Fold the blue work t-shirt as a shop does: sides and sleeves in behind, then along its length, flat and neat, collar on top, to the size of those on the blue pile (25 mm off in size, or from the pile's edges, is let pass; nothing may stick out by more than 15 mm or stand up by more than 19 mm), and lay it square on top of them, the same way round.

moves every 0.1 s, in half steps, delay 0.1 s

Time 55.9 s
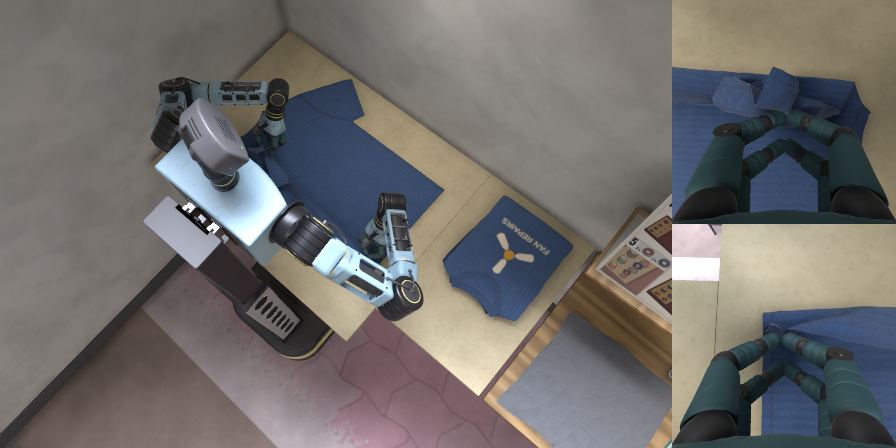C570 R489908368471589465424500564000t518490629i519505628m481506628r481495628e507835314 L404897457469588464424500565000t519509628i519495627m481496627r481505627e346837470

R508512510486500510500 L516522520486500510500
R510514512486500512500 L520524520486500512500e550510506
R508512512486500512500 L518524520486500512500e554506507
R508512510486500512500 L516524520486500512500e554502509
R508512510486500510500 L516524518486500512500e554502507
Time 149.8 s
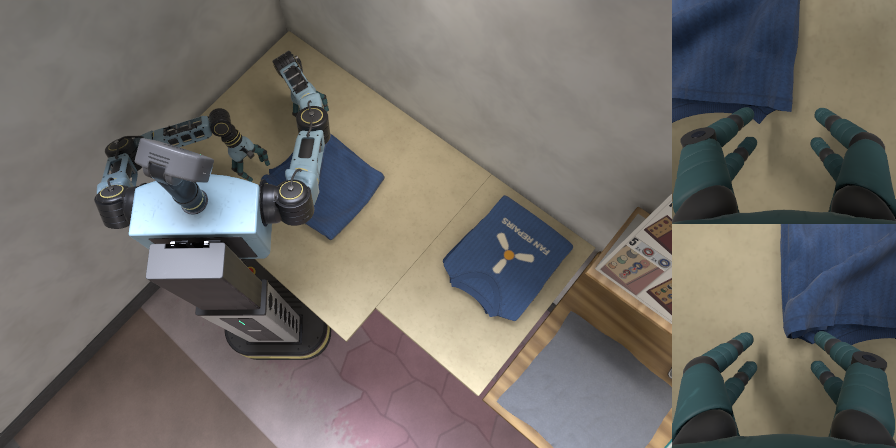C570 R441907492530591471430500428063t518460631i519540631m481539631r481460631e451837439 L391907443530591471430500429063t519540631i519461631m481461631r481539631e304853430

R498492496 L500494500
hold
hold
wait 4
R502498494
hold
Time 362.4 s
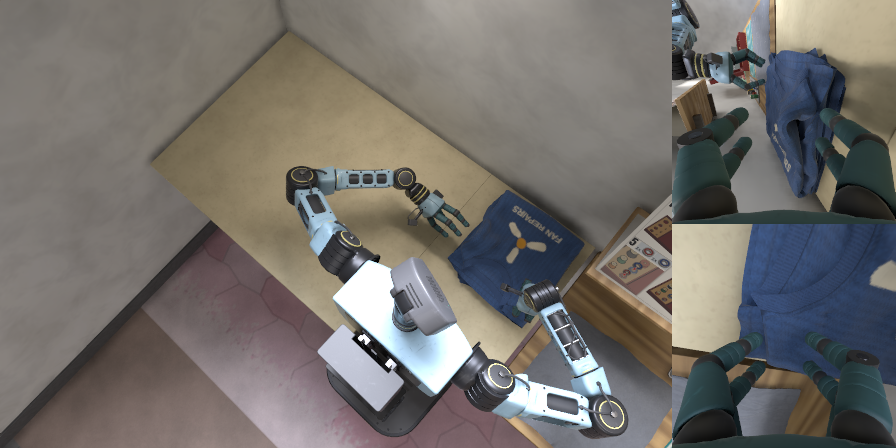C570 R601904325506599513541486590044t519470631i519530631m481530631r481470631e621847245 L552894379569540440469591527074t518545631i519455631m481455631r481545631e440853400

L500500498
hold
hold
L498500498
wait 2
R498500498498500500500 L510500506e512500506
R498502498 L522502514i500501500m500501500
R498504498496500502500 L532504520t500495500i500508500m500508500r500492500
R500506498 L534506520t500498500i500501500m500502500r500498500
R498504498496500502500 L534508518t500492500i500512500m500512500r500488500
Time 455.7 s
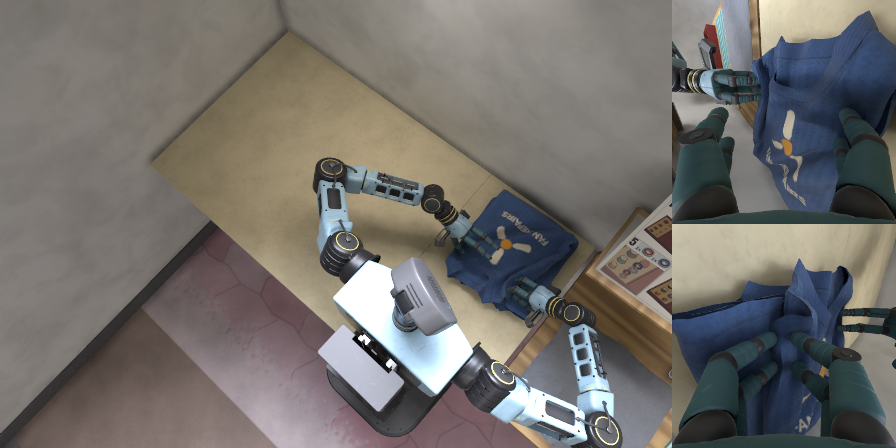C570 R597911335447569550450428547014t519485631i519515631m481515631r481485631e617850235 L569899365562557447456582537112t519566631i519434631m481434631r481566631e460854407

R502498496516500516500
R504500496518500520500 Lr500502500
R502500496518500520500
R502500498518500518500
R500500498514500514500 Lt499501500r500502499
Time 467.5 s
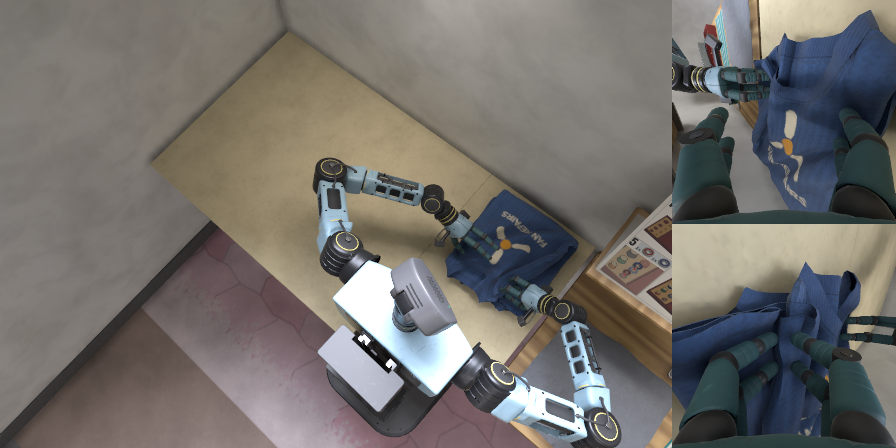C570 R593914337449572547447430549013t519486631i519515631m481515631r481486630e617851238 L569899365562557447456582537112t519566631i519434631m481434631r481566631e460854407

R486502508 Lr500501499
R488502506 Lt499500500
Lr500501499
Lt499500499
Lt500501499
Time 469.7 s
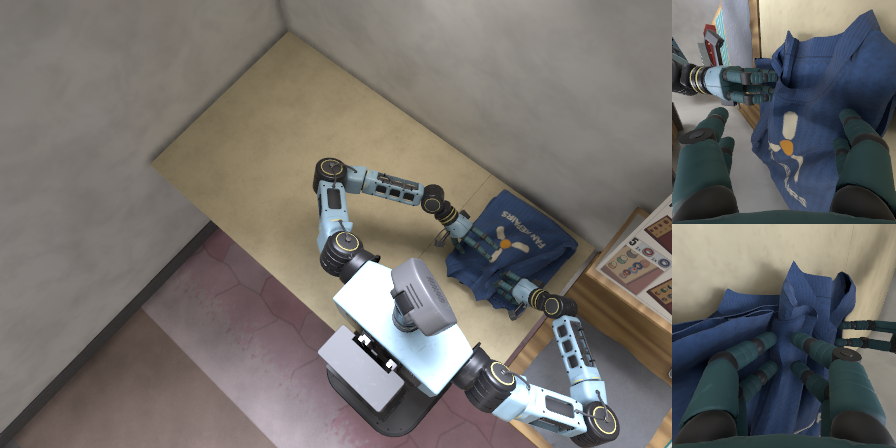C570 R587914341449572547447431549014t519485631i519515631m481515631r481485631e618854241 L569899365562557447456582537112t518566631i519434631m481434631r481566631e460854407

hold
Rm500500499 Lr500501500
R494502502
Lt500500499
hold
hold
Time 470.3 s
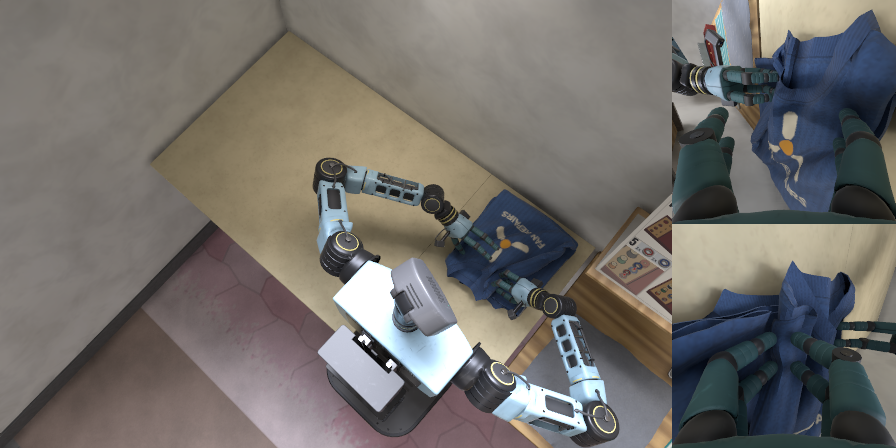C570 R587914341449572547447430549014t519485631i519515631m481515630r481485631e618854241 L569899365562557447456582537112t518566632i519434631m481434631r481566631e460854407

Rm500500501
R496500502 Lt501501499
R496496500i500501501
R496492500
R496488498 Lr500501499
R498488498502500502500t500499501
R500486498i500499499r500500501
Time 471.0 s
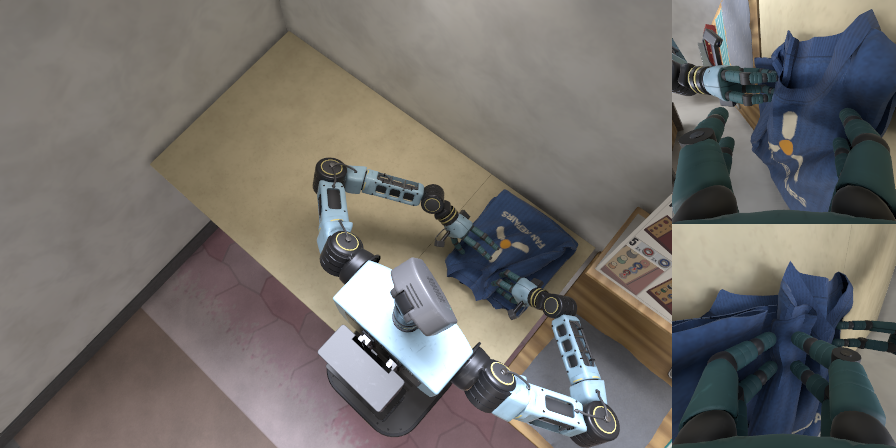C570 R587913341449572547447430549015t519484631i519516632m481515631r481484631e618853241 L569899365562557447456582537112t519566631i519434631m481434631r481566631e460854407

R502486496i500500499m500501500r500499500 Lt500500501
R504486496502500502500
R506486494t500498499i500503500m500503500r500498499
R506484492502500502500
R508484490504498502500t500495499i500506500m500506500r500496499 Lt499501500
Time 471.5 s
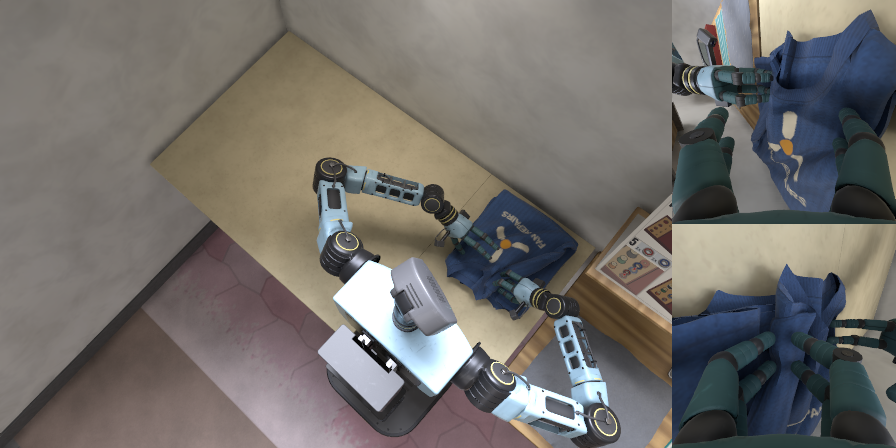C570 R587910341448571548448429548017t519483632i519516631m481516631r481483632e618852240 L569899365562557447456582537112t519565632i519434631m481434631r481566631e460854407

R508482488504498504500 Lt499501499
R510482488t500493500i500507500m500507500r500493500
R512480488502500504500 Lr500502500
R512480486t500493500i500508500m500508500r500492500
R512480486504500504500t500495500
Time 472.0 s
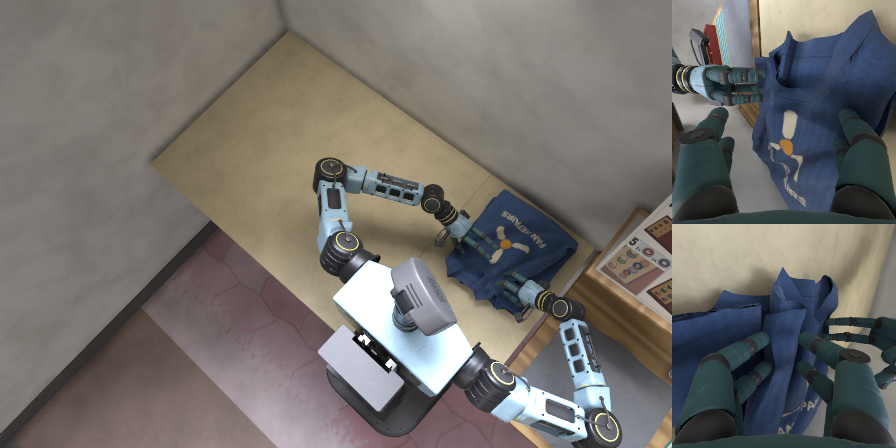C570 R589907339446569549449427546032t519476631i519523631m481523631r481477631e617850237 L569899365562557447456582537112t518566631i519434631m481434631r481566631e460854407

R512480486t500493500i500508500m500508500r500492500
R510478486504500504500
R510478486t500493500i500507500m500507500r500492500 Lt501501500
R508478486504500504500 Lr500502499
R508478488t500493500i500507500m500507500r500493500
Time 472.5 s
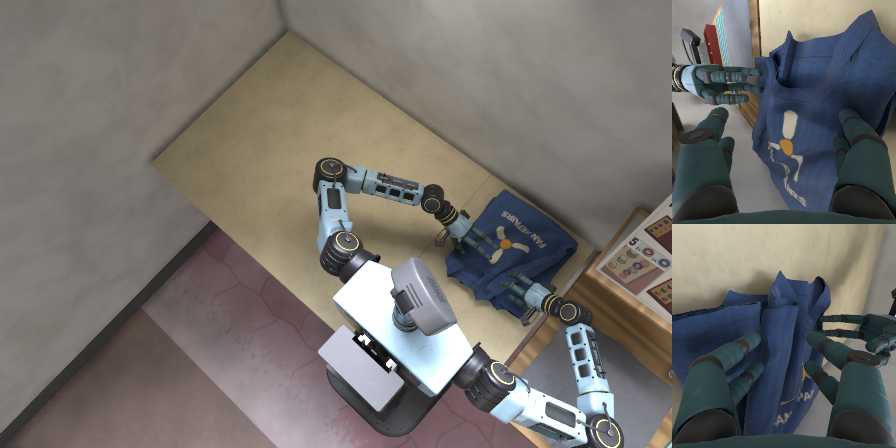C570 R592903336445566551451425545049t519467631i519532631m481532631r481468631e617848234 L569899365562557447456582537112t518566631i519434631m481434631r481566632e460854407

R508480488 Lr500501499
R508480488502500502500t500493500i500508500m500508500r500493500
R508480488502500504500 Lr500501499
R508478488504500504500t500493500i500508500m500508500r500493500
R508478488i500505500
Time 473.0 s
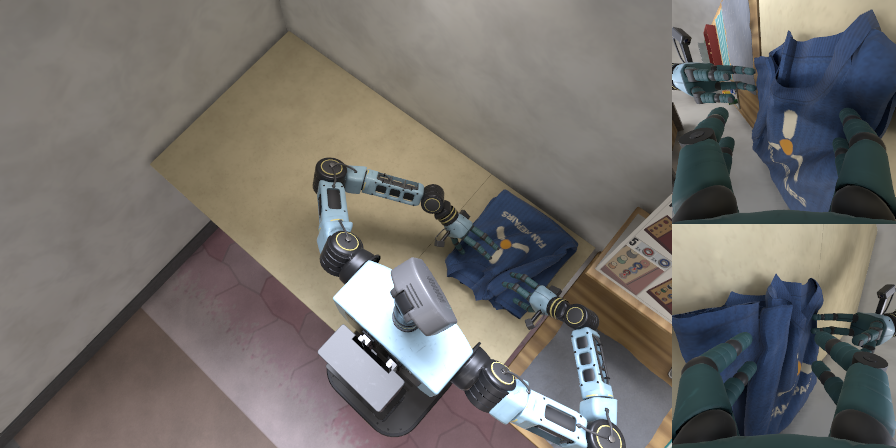C570 R594899334444564552452424543067t519458631i519541631m481541631r481459631e616845231 L569899365562557447456582537112t519566631i519434631m481434631r481566631e460854407

R506478488504500502500t500493500i500507500m500507500r500493500
R506478488502500504500
R504478488502500504500t500493500i500507500m500507500r500492500
R506478488502500504500 Lt500501499r500502499
R506476488504500504500t500493500i500508500m500507500r500492500
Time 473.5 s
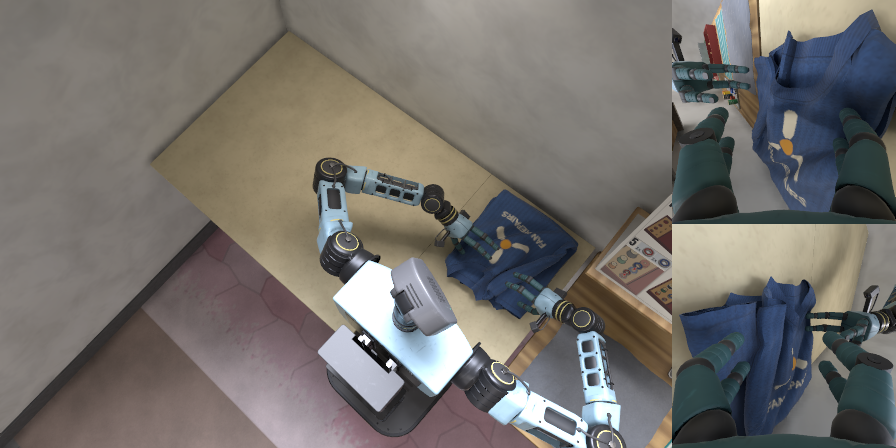C570 R595895331442562553454422542083t519450631i519549631m481549631r481451631e615842229 L569899365562557447456582537112t519566631i519434631m481434631r481566631e460854407

R504476488
R504476486504500502500t500493500i500508500m500508500r500493500 Lt499501500
R504476486502500502500 Lt499500500
R504478488502500504500t500497500
R502484492502500502500 Lr500501500
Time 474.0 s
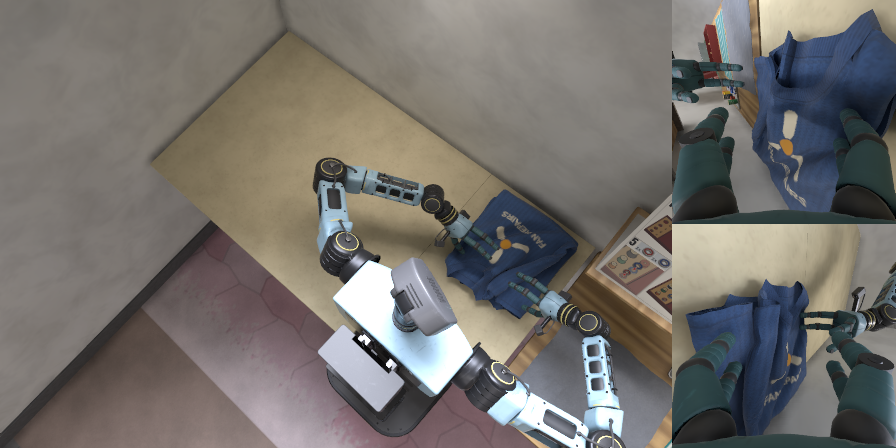C570 R597890329441560554456420540103t519440631i519559631m481559632r481441631e614839226 L569899365562557447456582537112t518566631i519434631m481434631r481566631e460854407

hold
hold
hold
Lt501501500
R498500500498500498500t500502501i500497501m500498501r500503501
R496498504494504494500t500511502i500484503m500485503r500516503
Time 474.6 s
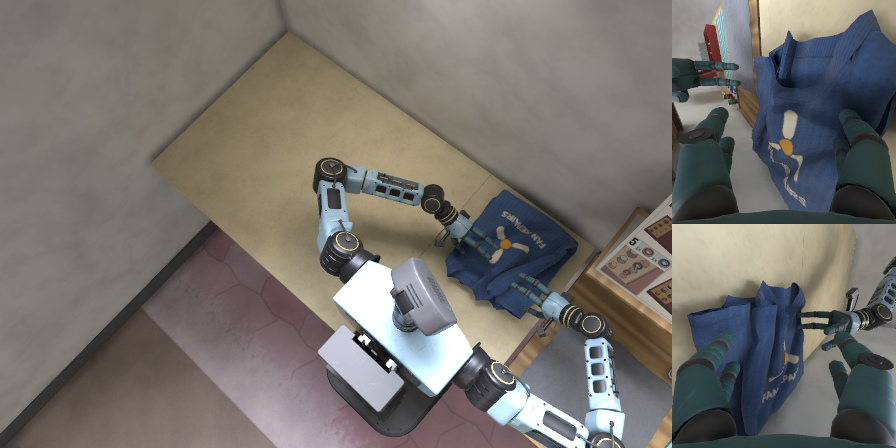C570 R597888328441559555457419540105t519440631i519561631m481561631r481440631e614838225 L569899365562557447456582537112t518566631i519434631m481434631r481566631e460854407

R494498506488506488500t500504500i500496500m500496500r500504500
R492498510486508484500r500501499
R492498510484508482500t500499499i500502498m500502498r500497498
R492498512482510482500t500501500i500499500m500499500r500501500
R490498512482510482500t500512501i500483501m500484501r500517501
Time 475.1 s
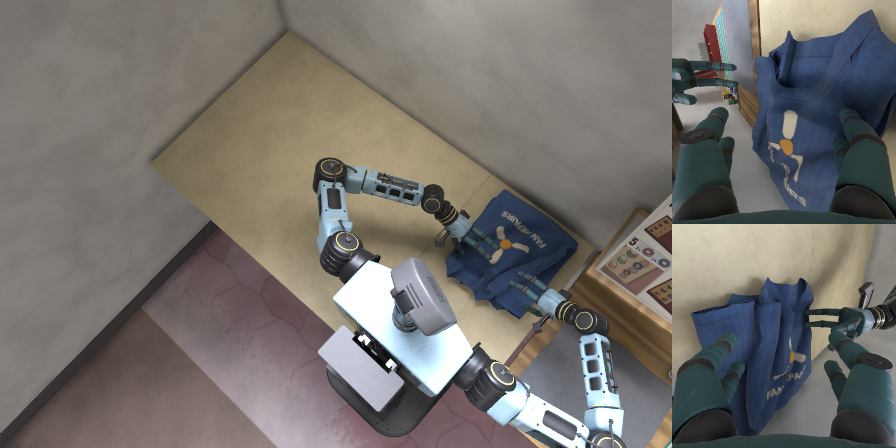C570 R596888329448568552452426548094t519445631i519555632m481555632r481445631e614838226 L569899365562557447456582537112t519566631i519434631m481434631r481566631e460854407

R490498512482510482500t500502500i500499500m500498500r500501500
R490500512482510482500t500509501i500485501m500485501r500515501
R490500512482510482500t500499499i500503498m500504498r500496498
R490500514480510482500t500505500i500492500m500494500r500508500e516512534
R488500514480508482500t500498498i500504498m500504498r500496498e518512542
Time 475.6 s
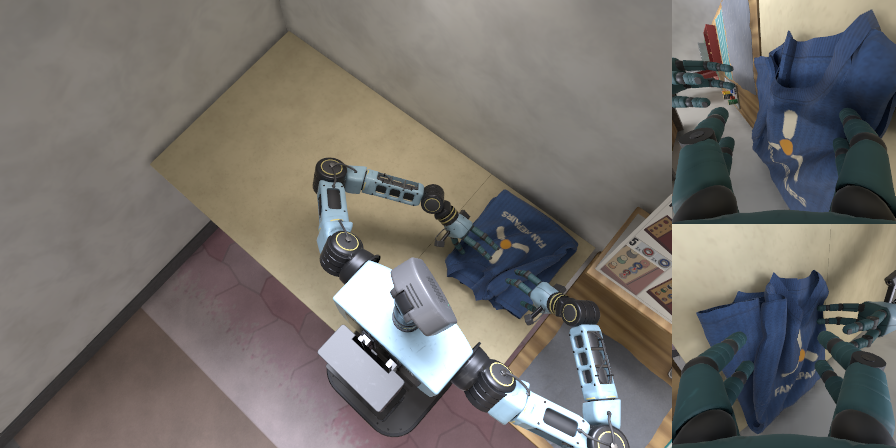C570 R595889332460579546448439560076t519453632i519544632m481545632r481455632e616840230 L569899365562557447456582537112t519566631i519434631m481434631r481566631e460854407

R488502514480508482500t500505500i500491500m500491500r500509500
R488504514480508482500t500500499i500502499m500501499r500498499
R488506516480510482500t500507500i500489499m500491499r500511499 Lt499500500
R486508516478510482500t500502499i500502499m500501499r500498499
R484508516478510482500t500507500i500489499m500490499r500511499
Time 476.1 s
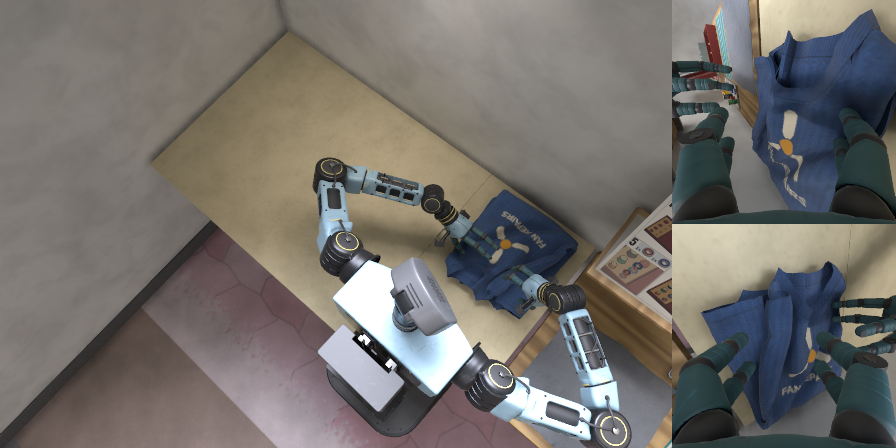C570 R594890335472589536445455570067t519457631i519540631m481541631r481460631e620843238 L569899365562557447456582537112t518566631i519434631m481434631r481566631e460854407

R484510516478510482500t500502500i500502500m500501500r500498500
R484512518478510484500t500502500i500497500m500497500r500503500 Lt500501500
R484514518478510484500t500501500i500502500m500501500r500498500
R484516518476510484500t500502500i500496500m500497500r500504500
R484516518476508484500t500511499i500483498m500483498r500517498 Lt501501500
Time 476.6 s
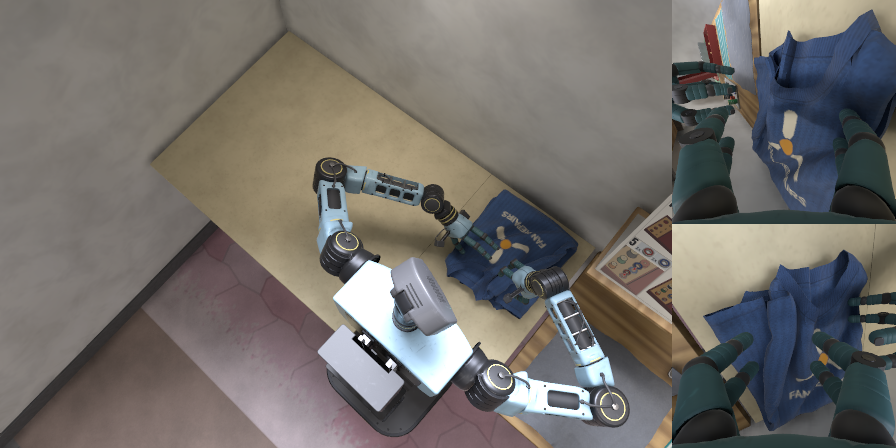C570 R591893338484596523446472580061t519461631i519537631m481538631r481463631e622847251 L569899365562557447456582537112t518566631i519434631m481434631r481566631e460854407

R484516516478508484500t500503500i500495500m500495500r500505500
Ri500502500m500501500r500498500
Lt500500499r500502500
hold
hold
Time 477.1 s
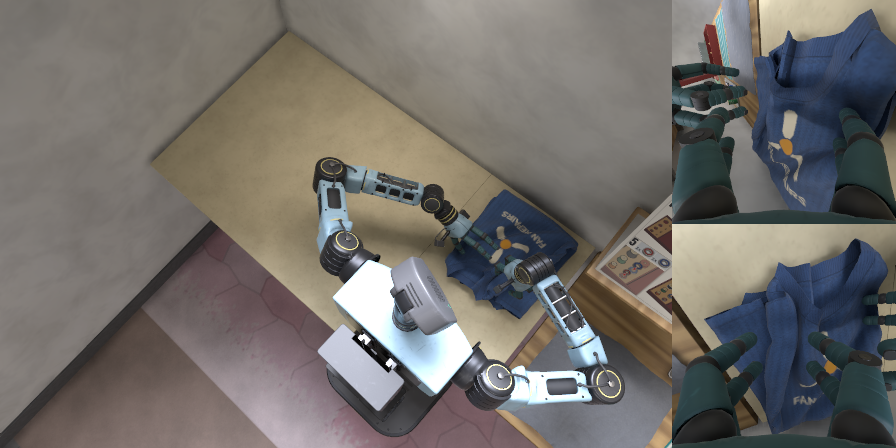C570 R589895340493599512448486584054t519464631i519534631m481534631r481466631e623849263 L569899365562557447456582537112t519566631i519434631m481434631r481566631e460854407

hold
hold
R498508500 Lr500501499
R498516502
R496524502 Lt500501500
R496526500
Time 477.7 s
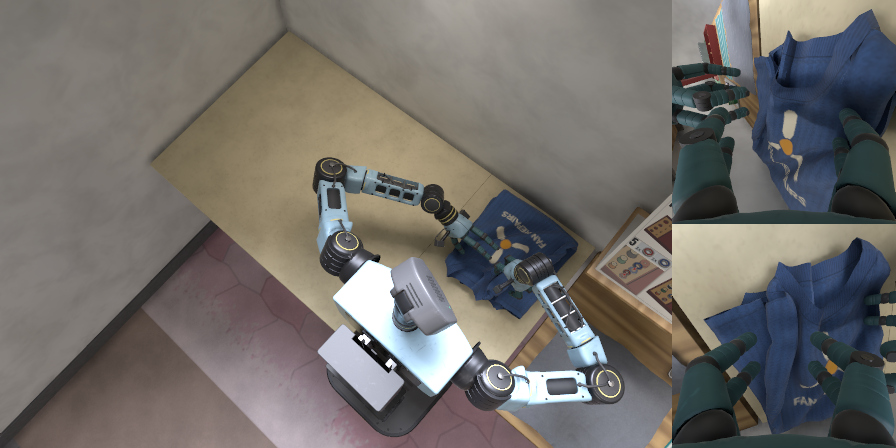C570 R589896340493599512448486584055t519464631i519535631m481536631r481465631e622849263 L569899365562557447456582537112t519566631i519434631m481434631r481566632e460854407

R496528500 Lr500502499
R498528500
R498528502
R496528500 Lr500502499
R496528502
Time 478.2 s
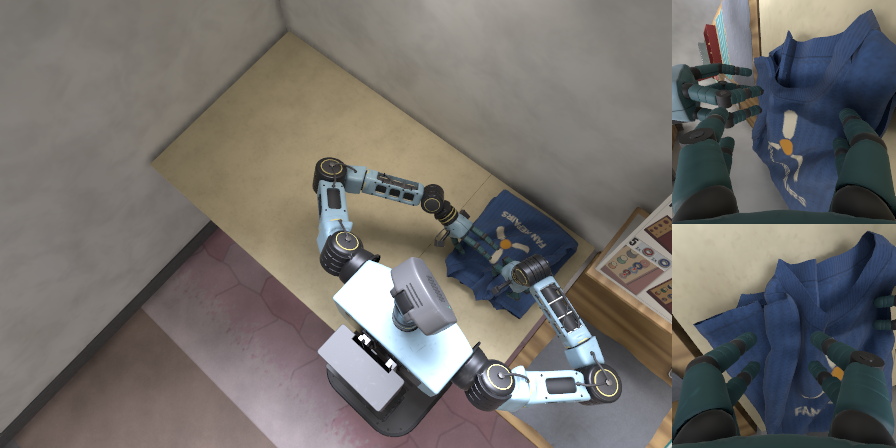C570 R589902341493599512448486584055t519464631i519535631m481536631r481465631e622851263 L569899365562557447456582537112t519566631i519434631m481434631r481566631e460854407

R496526500
R498526500
R498528500
R496528500
R496526502i500499500m500499500r500501500
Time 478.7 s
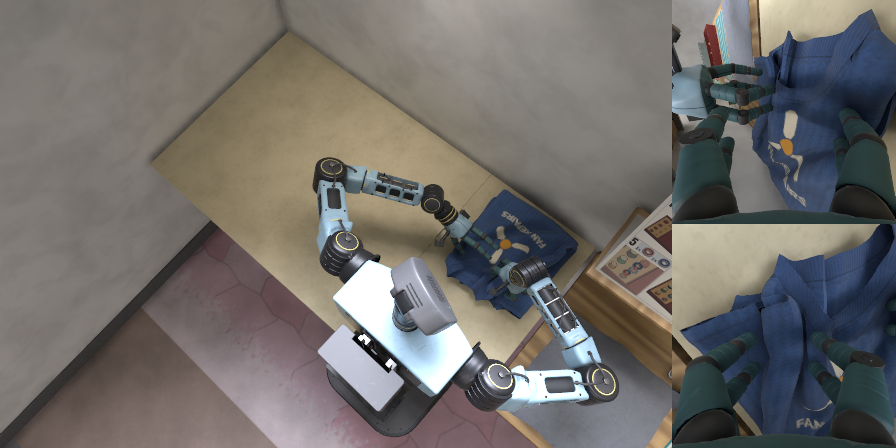C570 R588907341493599512448486584055t519464631i519535631m481536631r481465631e621854264 L569899365562557447456582537112t519566631i519434631m481434631r481566631e460854407

R498518500t500507499i500489499m500489499r500511499
R500510496t500505500i500495500m500495500r500505500
R502504494t500502500
R502502494t500514497i500480495m500480495r500520495
R502500494t500526492i500463485m500462485r500537485 Lr500501499
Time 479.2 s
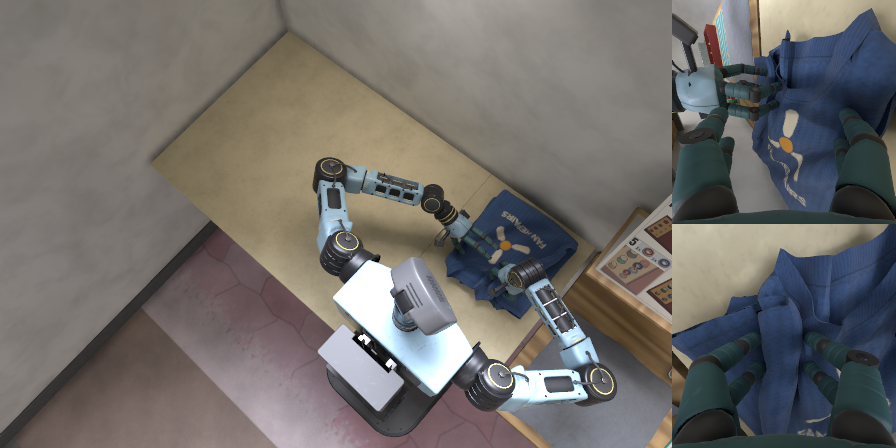C570 R588911341493599512448486584045t519469631i519529631m481530631r481470631e621855263 L569899365562557447456582537112t519566631i519434631m481434631r481566631e460854407

R502500494t500534486i500453474m500453474r500546474
Rt500526489i500465479m500465479r500535479
R502500494t500517493i500478487m500474485r500525486 Lr500502499
Rt500510497i500486494m500482492r500517493
R502498494t500500502i500501502m500497500r500502501
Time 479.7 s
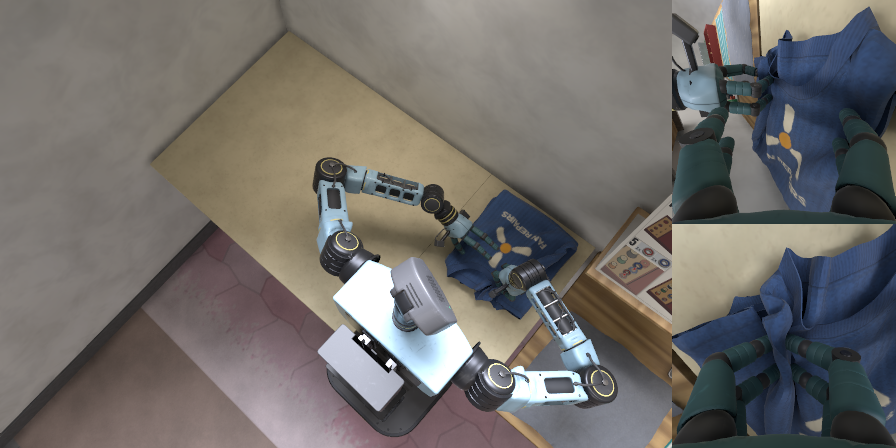C570 R589911340493599512448486584003t519488626i519506625m481510626r481491625e621855262 L569899365563557447456582537112t519566631i519434631m481434631r481565631e460854407

R502498494t500492504i500512505m500509504r500490504
R502498494t500493504i500512505m500509504r500490504
R502500494t500493503i500512505m500510504r500490504 Lr500503500
Rt500498501i500505502m500504502r500495502
R502500496t500511496i500484494m500483494r500516494
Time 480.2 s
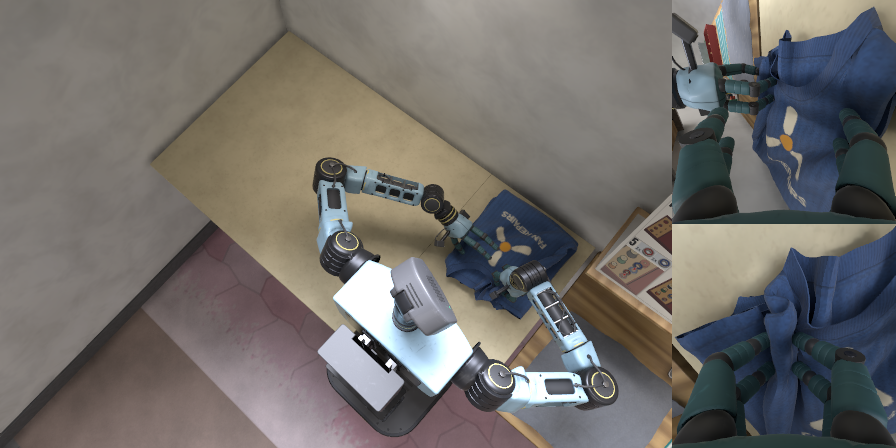C570 R589911339493599512448486584020t519481631i519517630m481518631r481482630e621854261 L569899365562557447456582537112t519566631i519434631m481434631r481566631e460854407

R502498494t500523489i500465481m500465481r500535481
Rt500530482i500456468m500456467r500544468
R502498494t500524486i500465473m500462471r500537472 Lr500501499
Rm500463471
R502498494
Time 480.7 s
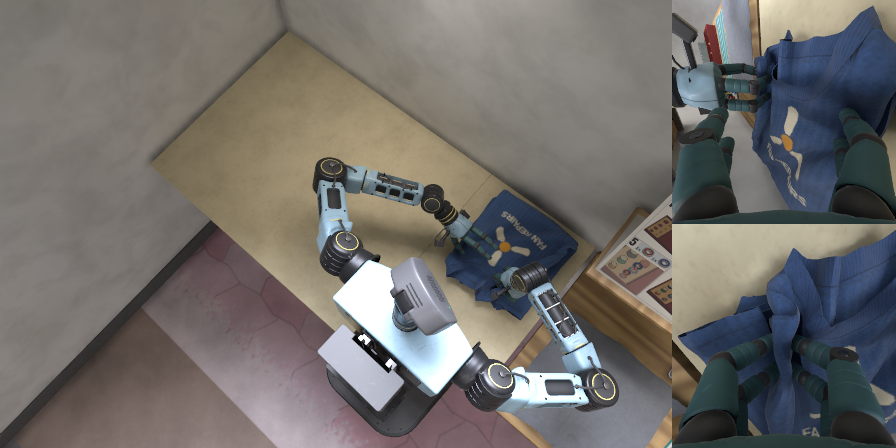C570 R590911339493599512448486584002t519490627i519508627m481510628r481491628e621854260 L569899365562557447456582537112t519566631i519434631m481434631r481566631e460854407

Lt500501500
R500498494
hold
R500498496
hold
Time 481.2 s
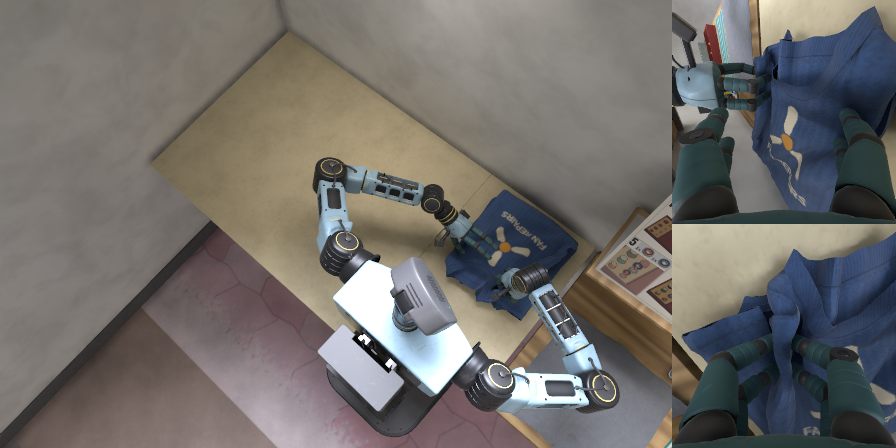C570 R590911338493599512448486584002t519490627i519508627m481510628r481491628e621854259 L569899365562557447456582537112t519566631i519434631m481434631r481566631e460854407

hold
hold
R500500498
hold
hold
Lr500501499
Lt500500499
R500498496
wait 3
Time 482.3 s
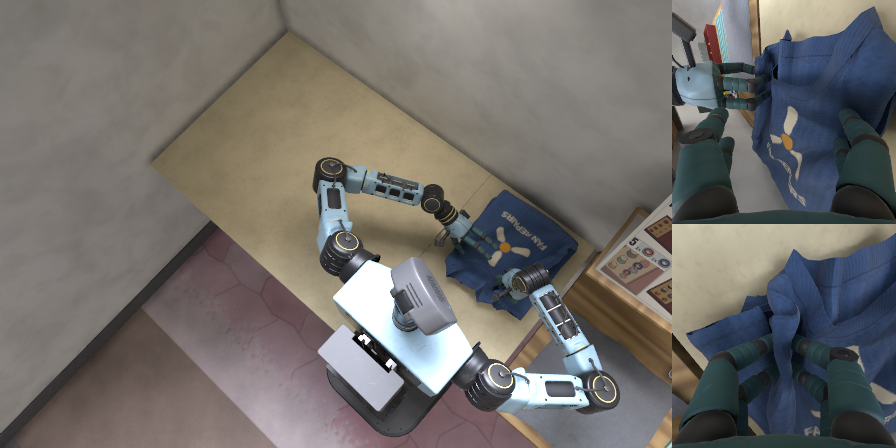C570 R591910337493599512448486584002t519490627i519508627m481510628r481491628e621854259 L569899365562557447456582537112t519565631i519434631m481434631r481566631e460854407

Lt500501500r500502500
hold
hold
Lt500501500
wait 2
R502496496504498504500
R504492492508494506500
R508490490512492508500
R508488488516492510500
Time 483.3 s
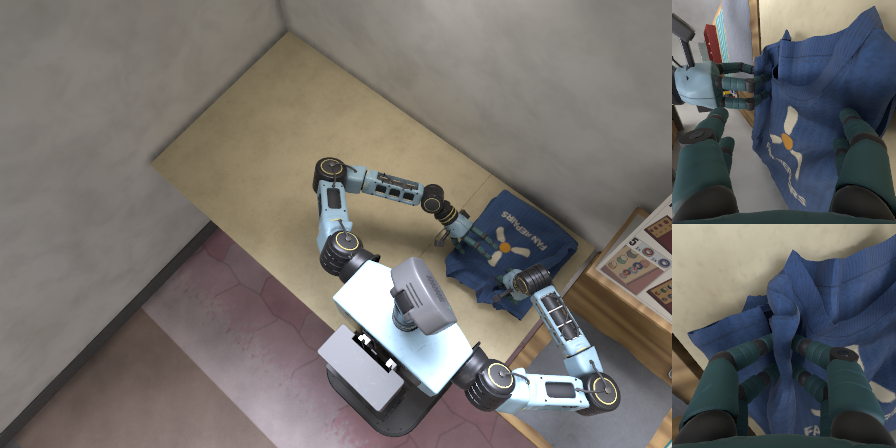C570 R591910337491599514448484584002t519490627i519508627m481510629r481491628e621853257 L569899365562557447456582537112t519566631i519434631m481434631r481566631e460854407

R508490488516492510500
R508490488516492510500 Lr500501499
R510492488516492510500
R510492488516492512500
R510494488516492512500
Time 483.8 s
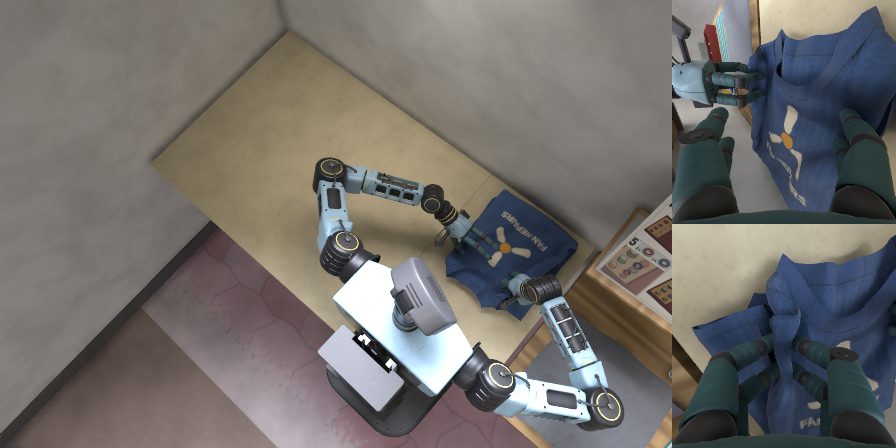C570 R593908335484596523445472578002t519490627i519508627m481510629r481491628e621851249 L569899365562557447456582537112t519566631i519434631m481434631r481566631e460854407

R510494488514492512500
R508496488514492512500
R510498488516492512500
R510500488516492512500
R510500488516492512500 Lt500500501r500502500
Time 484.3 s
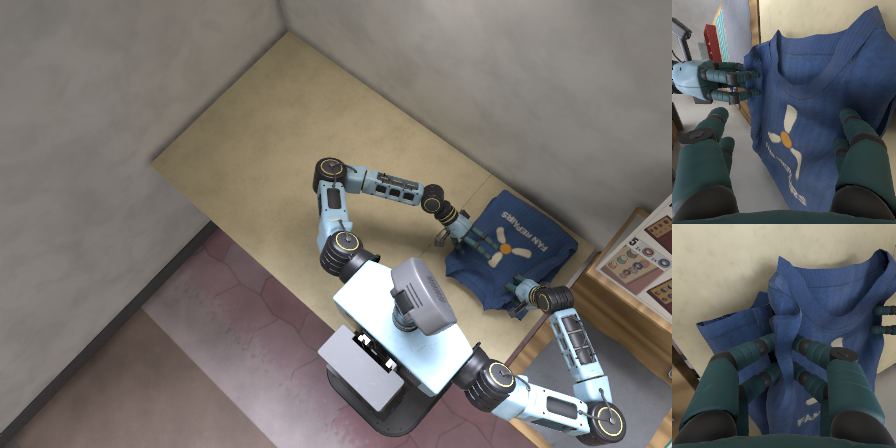C570 R594907333475591532443459572002t519490627i519508628m481511629r481491628e619848241 L569899365562557447456582537112t519566631i519434631m481434631r481566631e460854407

R510500488516492512500m500462470 Lt500500501
R510500488514492512500 Lt499500500
R508502488514492514500i500464472 Lt500500499
R510502488516494514500m500461470
R510502490516494514500 Lr500502499
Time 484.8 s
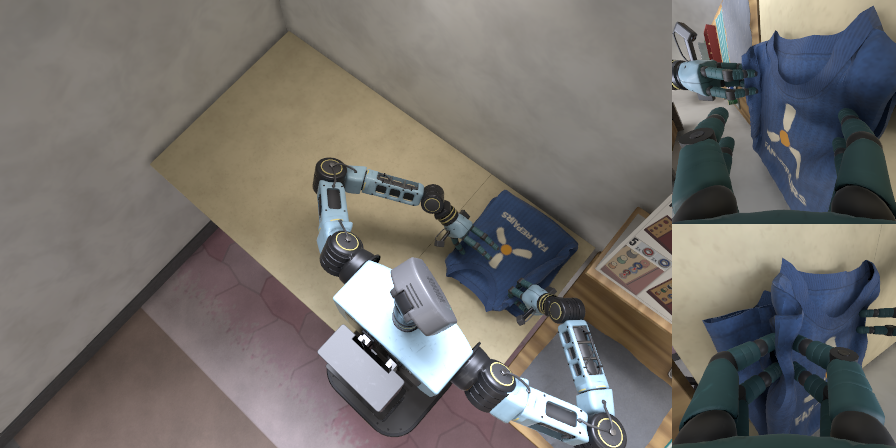C570 R596907331465585539444448564002t519491627i519509628m481511629r481492628e617846235 L569899365562557447456582537112t518565632i519434631m481434631r481566632e460854407

R510502488516494514500
R510504488514494514500m500461469
R510504488514494514500 Lt500502499
R510504490514494514500
R510504490514494512500
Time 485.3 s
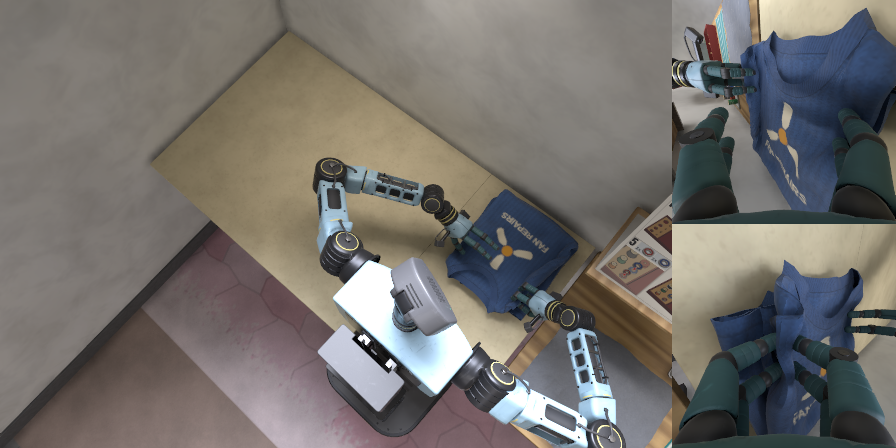C570 R598908329454576546447435555002t519491627i519509628m481511630r481492627e616845231 L569899365563557447456582537112t518565631i519434631m481434631r481566631e460854407

R508504492512496508500 Lr500502499
hold
hold
Lr500502498
hold
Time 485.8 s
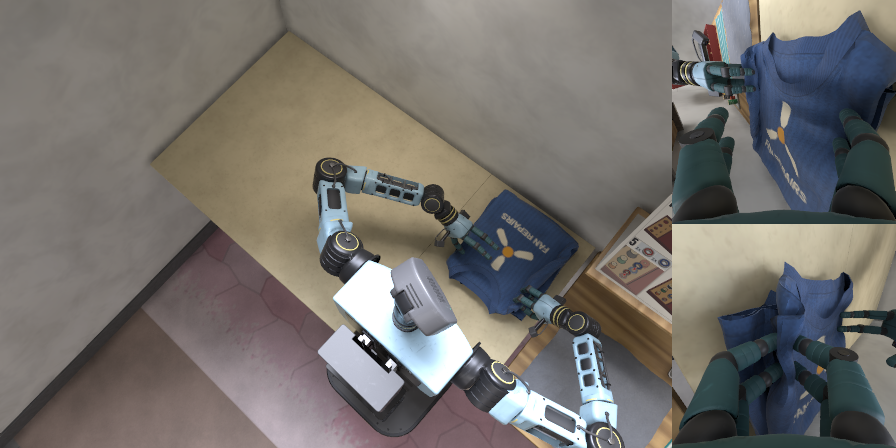C570 R599909328450571550449429549002t519491627i519509628m481511630r481493627e615845230 L569899365563557447456582537112t518566631i519434631m481434631r481566631e460854407

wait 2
Lt500501500
Lr500503500
hold
Lr500502500
hold
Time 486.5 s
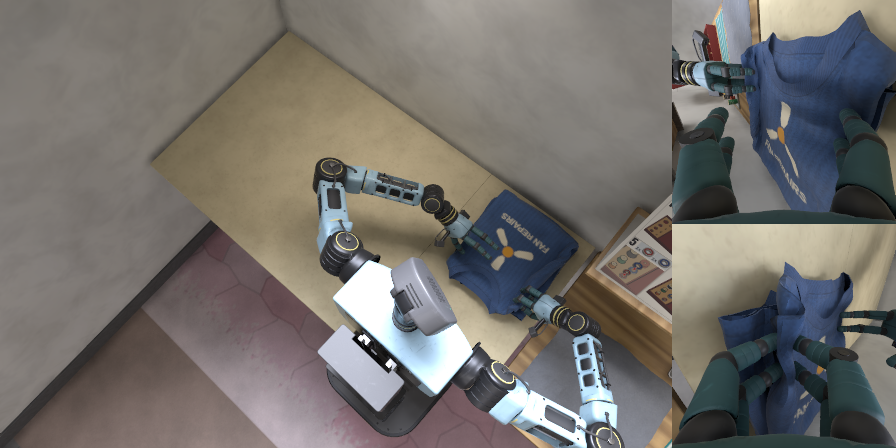C570 R599909328450571550449429549002t519491627i519509628m481511630r481493627e615845230 L569899365563557447456582537112t518566631i519434631m481434631r481567631e460854407

hold
hold
hold
hold
Lr500501500
hold
hold
hold
Lt501501500
hold
hold
Lt500501500
hold
hold
Lr500502499
hold
Lt499501499
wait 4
R500500498500500502500
R502502498 Lr500501499
R502504498502500502500
R500506498
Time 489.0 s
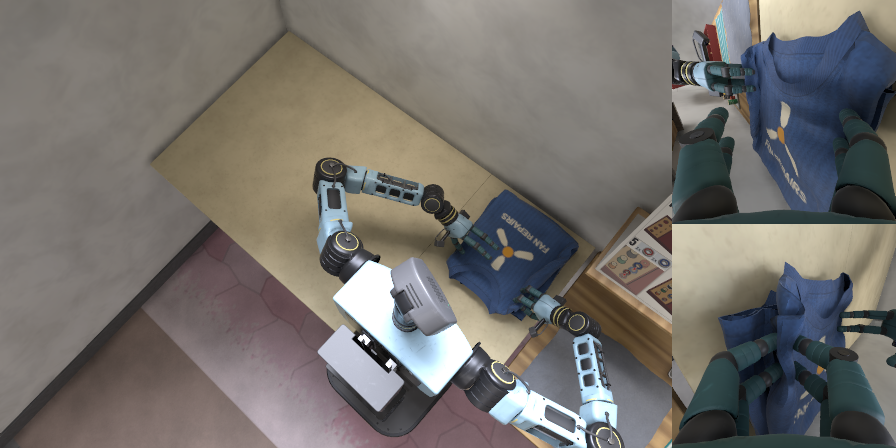C570 R600909328449570550450429549002t519491627i519509628m481511630r481493627e615845230 L569899365563557447456582537112t518566631i519434631m481434631r481566631e460854407

R500506496
Lt501501499r500502499
hold
R502500498i500463471
Lt500502500
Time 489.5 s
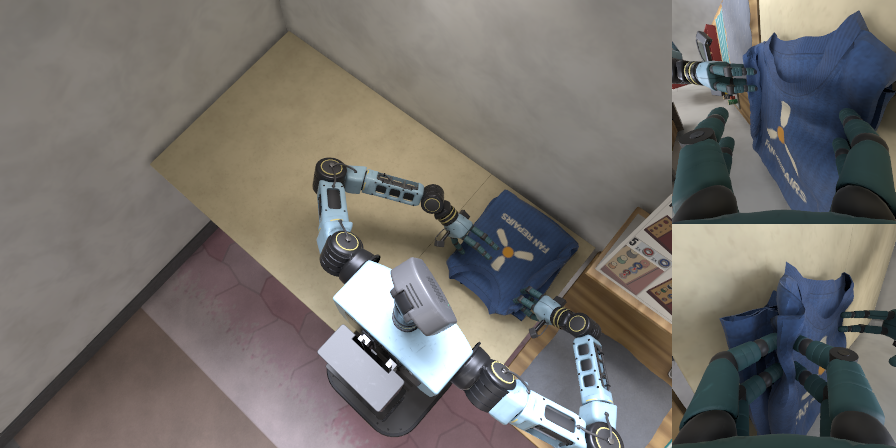C570 R600910328449570550450428549002t519491627i519509628m481511630r481493627e615845230 L569899365563557447456582537112t519566631i519434631m481434631r481565631e460854407

R502498498i500464472m500461470r500534474
R502496498t500521488i500465474m500462472r500532476
R502494496t500520490i500466476m500463474r500531478
R502492496t500514494i500474484m500471482r500523486 Lr500503499
R502492496t499500501i500494497m500491496r500504499
R502492496t499490503i500508502m500506501r500490503
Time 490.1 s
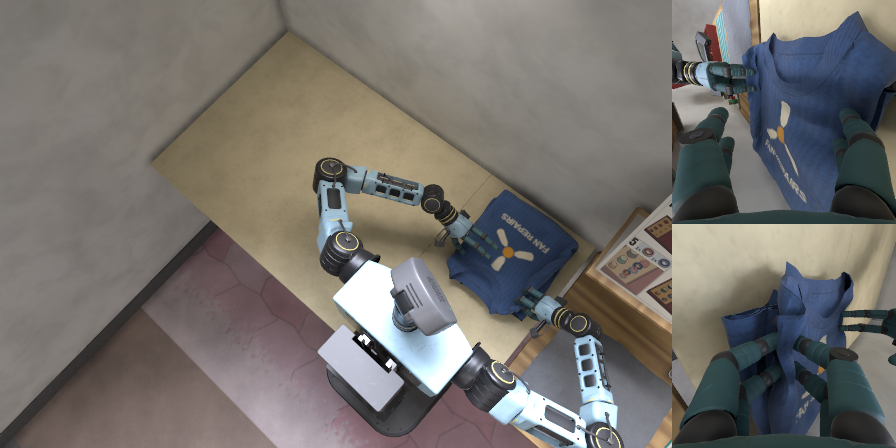C570 R600909328449570550450428549002t519491627i519509629m481512630r481493627e615845229 L569899365563557447456582537112t519566631i519434631m481434631r481566631e460854407

R502492496t499487503i500513502m500510501r500485503 Lt500501499r500502500
R504490494t500485503i500516502m500513501r500483503
R506490494502500502500t500492502i500510502m500509501r500489502
R508490490t500495500i500507500m500507500r500493500
R510490488502498502500t500495500i500506500m500506500r500494500 Lt500499500r500499500
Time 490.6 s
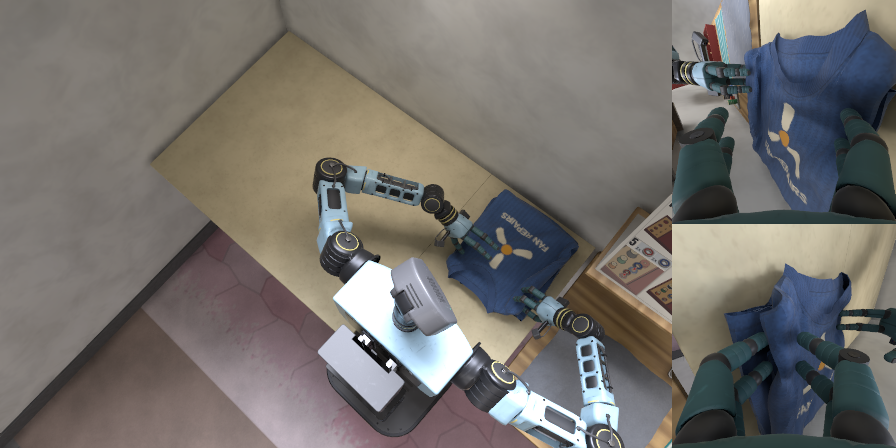C570 R601908327449570550450428549031t518476631i519523631m481522631r481477631e615844229 L569899365562557447456582537112t519567631i519434631m481434631r481568631e460854407

R510488486
R512488486502498502500t500495500i500505500m500505500r500495500
R512486486t500496500i500505500m500505500r500495500
R512486484502498502500t500495500i500505500m500506500r500495500
R512484484502498502500t500495500i500505500m500506500r500495500
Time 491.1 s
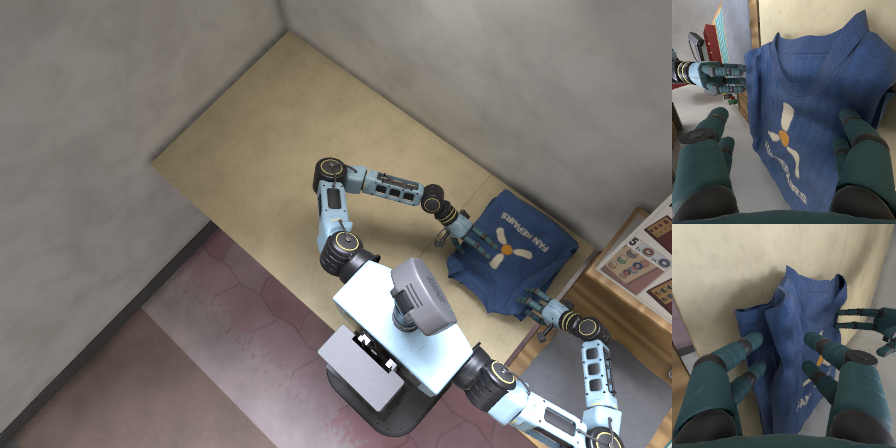C570 R604906325447568551451427547043t518470631i519529631m481529631r481471631e614842227 L569899365562558447456582537112t519566631i519434631m481434631r481566631e460854407

R512484484502498502500t500495500i500505500m500505500r500495500 Lt499500501
R510482486502498504500t500495500i500505500m500505500r500495500
R508478486t500495500i500506500m500505500r500494500
R506474486504498504500t500495500i500506500m500505500r500494500
R504470486t500495500i500506500m500506500r500494500 Lr500499500
